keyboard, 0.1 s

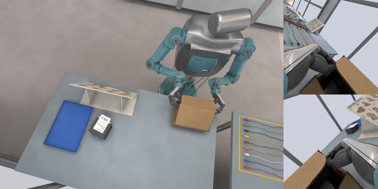R 285 1046 371, 31 17 -94, -95 0 -31, 1, tips 17 37 124, 22 53 126, 5 53 125. L 526 1045 328, -61 18 -77, -78 1 62, 0, tips 16 -37 124, 21 -52 126, 5 -52 125. Base. Camera 2056, 3 92 40, 100 -3 0

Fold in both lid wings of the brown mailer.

R> x1 thumb -1 -12 5 index 2 9 4 middle 0 4 1
